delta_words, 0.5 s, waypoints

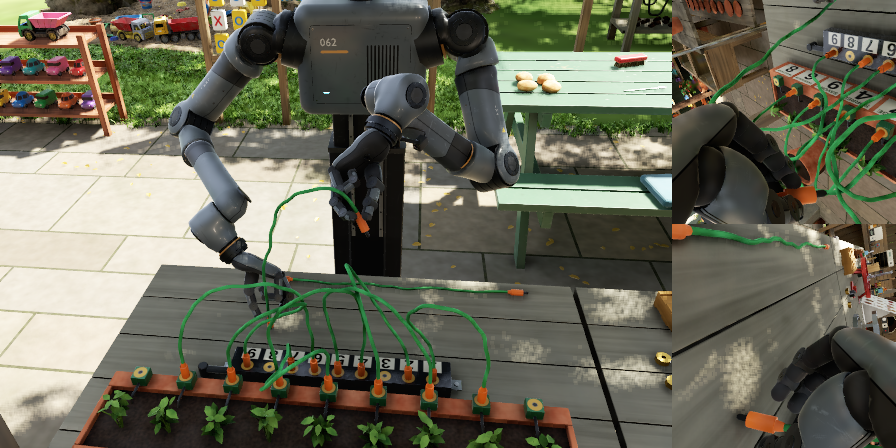R -176 829 907, 5 84 -54, 99 1 11, 30, tips 17 24 124, 26 70 124, 6 70 124, -13 40 67. L 20 509 782, 4 46 -89, 91 -39 -16, 4, tips 16 -36 124, 24 -57 125, 6 -56 125, -14 -43 56. Base. Camera 879, -2 56 83, 100 4 0

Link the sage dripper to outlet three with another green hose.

R down 10 near 8 tipaway 0 close 9t500505500i500497500m500496500r500500500 L right 0 close 4t504474489i499515494m500512494r500501501 B500500500
